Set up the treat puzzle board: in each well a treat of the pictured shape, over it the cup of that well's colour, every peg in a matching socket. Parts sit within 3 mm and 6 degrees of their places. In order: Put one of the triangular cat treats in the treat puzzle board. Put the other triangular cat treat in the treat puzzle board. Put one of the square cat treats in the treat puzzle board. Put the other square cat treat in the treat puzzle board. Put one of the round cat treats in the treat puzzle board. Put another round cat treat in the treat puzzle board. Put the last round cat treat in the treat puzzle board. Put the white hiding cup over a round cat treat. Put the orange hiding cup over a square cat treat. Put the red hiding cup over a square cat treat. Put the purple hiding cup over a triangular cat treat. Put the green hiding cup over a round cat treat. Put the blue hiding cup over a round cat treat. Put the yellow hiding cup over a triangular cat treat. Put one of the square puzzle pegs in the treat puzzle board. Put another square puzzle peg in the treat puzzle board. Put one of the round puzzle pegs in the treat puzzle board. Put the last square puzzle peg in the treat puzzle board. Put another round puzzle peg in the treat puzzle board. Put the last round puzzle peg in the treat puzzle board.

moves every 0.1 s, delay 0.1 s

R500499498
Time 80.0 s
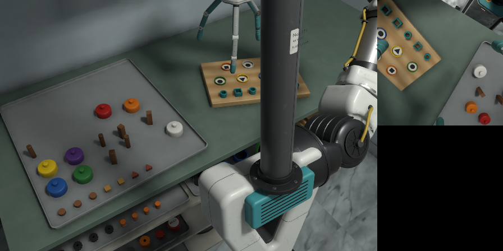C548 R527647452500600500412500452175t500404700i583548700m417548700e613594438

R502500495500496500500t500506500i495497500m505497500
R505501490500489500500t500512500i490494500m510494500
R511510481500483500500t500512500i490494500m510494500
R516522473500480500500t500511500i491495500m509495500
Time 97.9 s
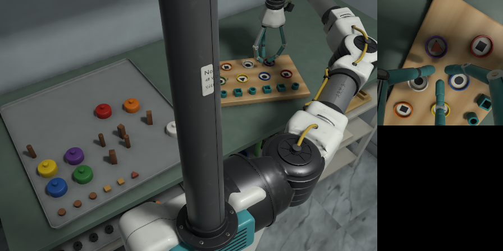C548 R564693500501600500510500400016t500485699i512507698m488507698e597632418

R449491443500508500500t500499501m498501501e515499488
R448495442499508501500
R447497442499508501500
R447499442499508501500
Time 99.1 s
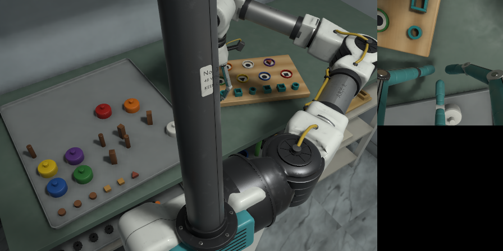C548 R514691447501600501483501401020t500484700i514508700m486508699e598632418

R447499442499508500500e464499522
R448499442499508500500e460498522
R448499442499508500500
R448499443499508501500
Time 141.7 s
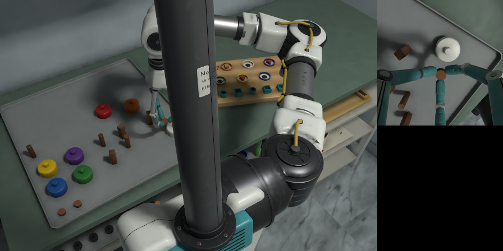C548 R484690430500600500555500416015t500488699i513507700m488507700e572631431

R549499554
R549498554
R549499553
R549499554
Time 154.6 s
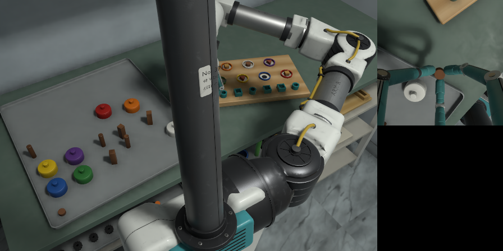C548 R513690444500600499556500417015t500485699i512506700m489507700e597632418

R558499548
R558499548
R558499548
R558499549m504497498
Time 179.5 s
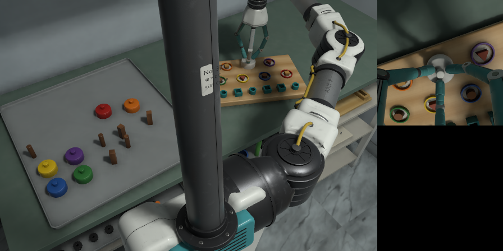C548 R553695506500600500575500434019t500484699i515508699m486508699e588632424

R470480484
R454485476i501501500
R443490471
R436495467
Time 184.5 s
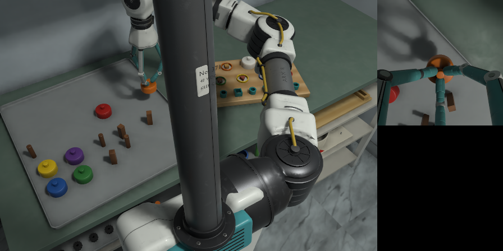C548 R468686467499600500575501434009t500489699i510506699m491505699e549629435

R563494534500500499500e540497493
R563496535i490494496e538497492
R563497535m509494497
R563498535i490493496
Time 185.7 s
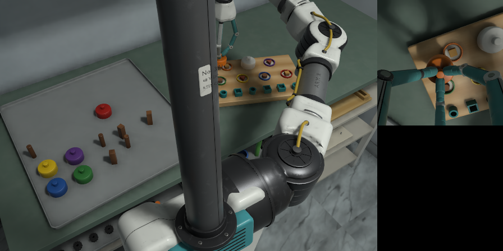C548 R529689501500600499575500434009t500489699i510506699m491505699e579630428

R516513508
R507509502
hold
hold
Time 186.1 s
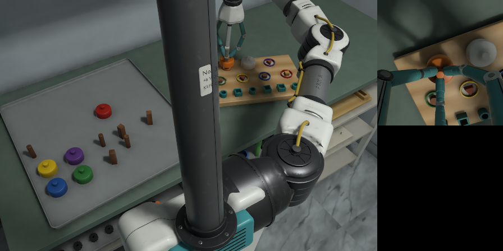C548 R533692504500600500575500434009t500489699i510506699m491505699e580631428

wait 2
R499499499
R499501498
R499503498
R500505498
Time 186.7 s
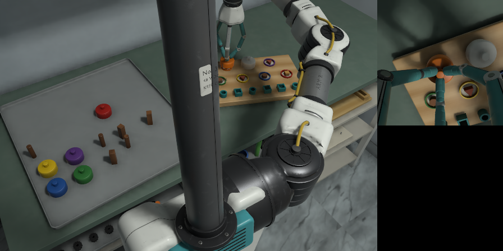C548 R533693504500600500575500434009t500489699i510506699m491505699e580631428

R500506498
R500506498
R499505498t500504499i494496498m505497498
Rt500499500i500500501m500500501
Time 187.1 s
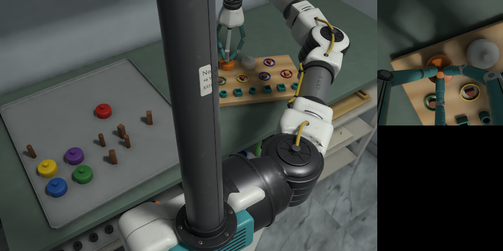C548 R533695503500600500575500434009t500489699i510506699m491505699e581632427

Ri501500500m499500500
Rt500499500i501501500m499501500
Rt500498499i502501499m498501499
Rt500497500i502501500m498502500
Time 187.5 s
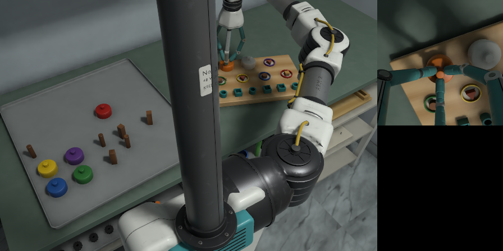C548 R533696503500600500575500434012t500487699i512507700m490506700e581633427

Rt500496500i503502500m497502500
Rm496502500
hold
hold
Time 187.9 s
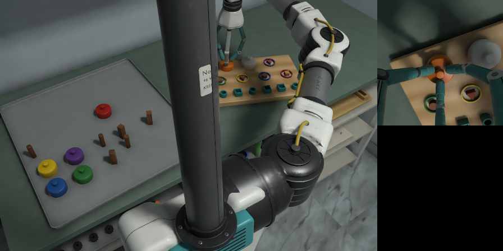C548 R533696503500600500575500434020t500483699i514508700m486508699e581633427

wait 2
R500491499
R498484497t500498500i502501500m498501500
R484480491
R468481483
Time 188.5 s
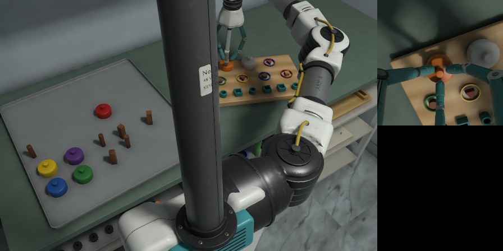C548 R533694503500600500575500434023t500482699i516509700m484509699e580631427

R451486474
R441491468e482497507
R435495465e478498508
R432497464
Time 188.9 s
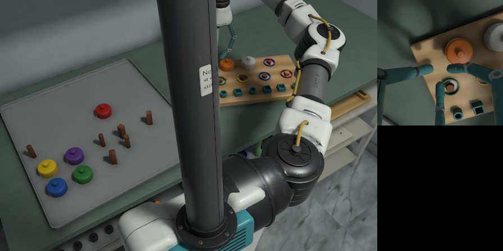C548 R518690496500600500575500434025t500481699i517510700m483510699e576630429

R432498464
R432499464
R432499463
R431499463
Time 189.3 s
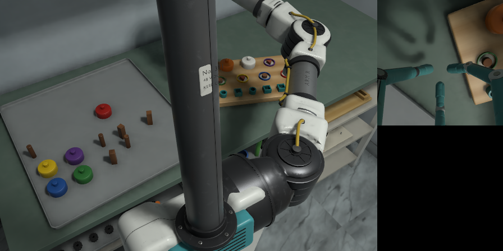C548 R496690485501600500575500434025t500481699i517510700m483510699e566630433

R431498463
R431498463
R432498463
R432499464
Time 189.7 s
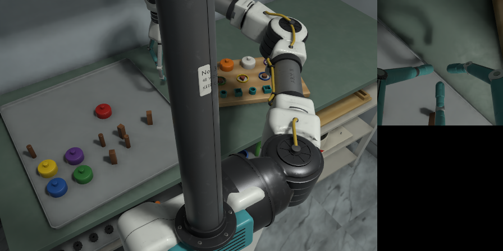C548 R474690474501600500575500434025t500481699i517510700m483510699e551630435

R432499464e449498501
R432499464
R432500464
R434501464
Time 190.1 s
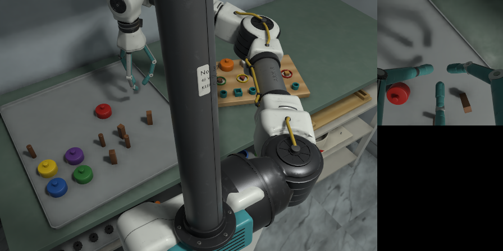C548 R452690463500600500575500434025t500481699i517510700m483510699e534629435

R440503468
R450505472
R464506480
R478507487
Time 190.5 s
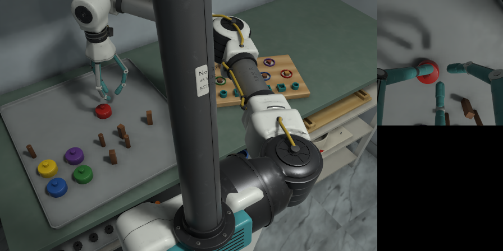C548 R434691453501600500575499434025t500481699i517510700m483510699e518629433

R489505493
hold
hold
hold
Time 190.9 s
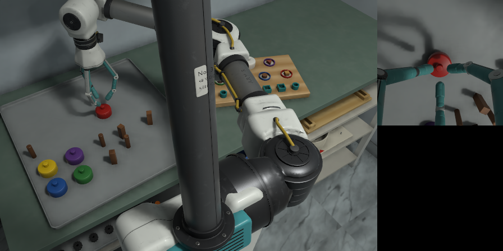C548 R430693451500600500575500434025t500481699i517510700m483510699e516630432

hold
R500499499
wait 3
R500499499
hold
hold
R500505498
R500511498
R500516498
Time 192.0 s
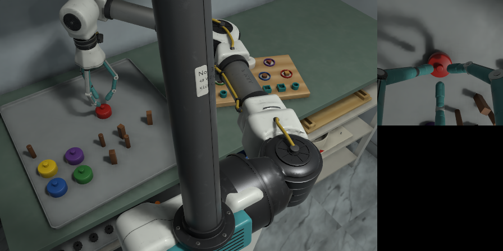C548 R430694451500600500575500434025t500481699i517510700m483510699e516631433

R499517499
R499514499
R499510499t500502500i497498500m502499500
R500506499t500504500i495497500m504498500
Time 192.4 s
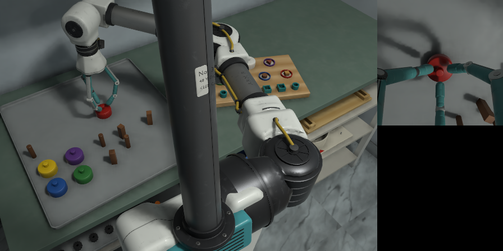C548 R429699451500600500575500434025t500481699i517510700m483510699e516634433

Rt500504500
Rt500504500i495497500m504498500
R500500498t500504500i495497500m504498500
Rt500504500i495497500m504498500
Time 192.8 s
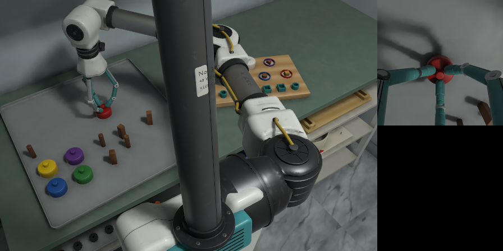C548 R429701451500600500575500434016t500485699i511507700m487508699e517634433

Rt500504500i495497500m504497500
Rt500501500i497499499m502499499
Rt500505498i492496497m507496497
R500499499t500510496i487493494m513493494
R501493499
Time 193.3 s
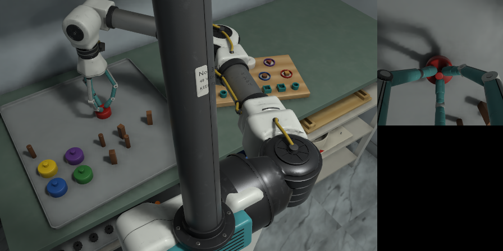C548 R430701451500600500575500434009t500488699i508505700m490506699e517634433

R504484500m512493495
R515472503
R528464507t500508497
R545463511
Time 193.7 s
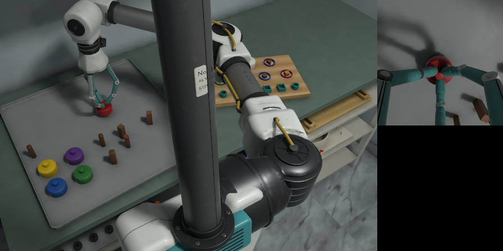C548 R432696452500600500575500434008t500489699i508505699m490506699e518632433

R558468514
R566476516
R571484518
R572490518
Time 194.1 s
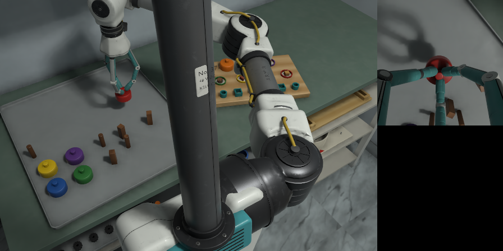C548 R453686458500600500575501434008t500489699i508505699m490506699e539628436

R573494518
R573497518
R573499518
R573499518
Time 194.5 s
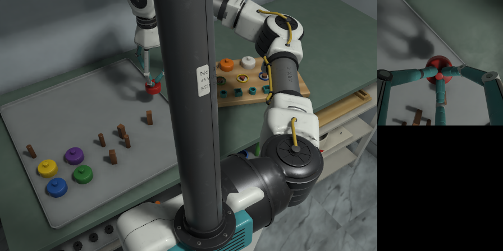C548 R477685464500600500575500434008t500489699i508505699m490506699e559629434

R573499518
R573499518e556501482
R573499518
R573498518
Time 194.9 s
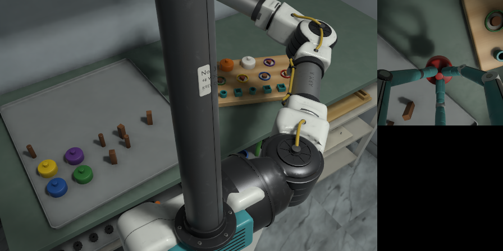C548 R497685469500600500575500434008t500489699i508505699m490506699e573630430

R573498519
R573498519
R574499518
R574499518
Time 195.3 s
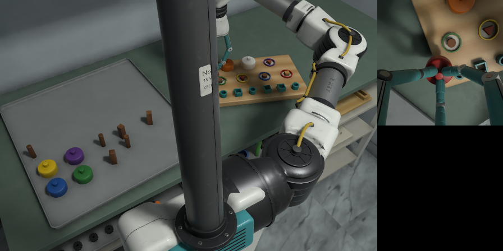C548 R524685477500600500575500434008t500489699i508505699m490506699e592630421

R574498518i489493495m511492495
R573498519
R573499518
R573500518
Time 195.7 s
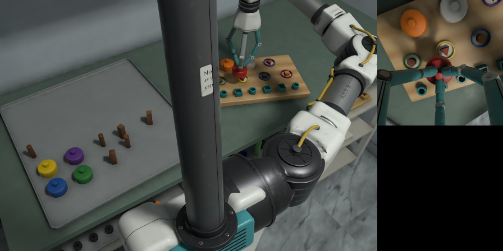C548 R545685482500600500575500434008t500488699i508504699m490506699e600631416

R573501518
R572503518
R570507517
R562511515
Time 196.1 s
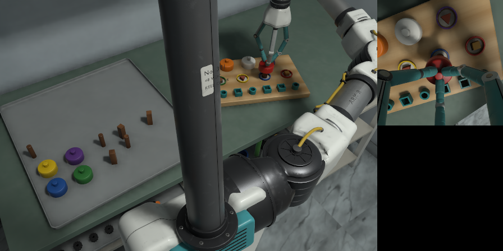C548 R568686488500600500575500434008t500488699i508504699m490506699e607632410

R552514513
R535515508
R521514504
R509509501
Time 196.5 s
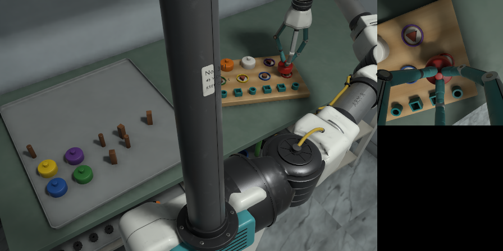C548 R585691493500600500575500434008t500488699i508504699m490506699e610633407

R503504499
hold
hold
hold
